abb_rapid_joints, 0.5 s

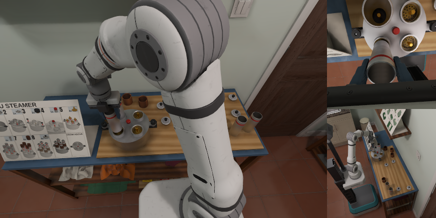R joints -42 18 110 0 52 45, 412 321 242, 0 0 -100, -4 -100 0, 48. Torso joints 506. Base. Camera 0 142 753, 64 -6 -77, -10 -100 0
MoveAbsJ [-42.4,18.4,109.6,-0.2,52.2,45.0], vmax, fine, tool0;
g_MoveTo 47.5;
Set_torso [505.6];
Set_base [0.0,0.0,0.0];

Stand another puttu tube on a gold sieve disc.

MoveAbsJ [-42.3,20.1,110.9,-0.2,49.3,44.9], vmax, fine, tool0;
g_MoveTo 33.8;
Set_base [-0.1,0.0,0.0];
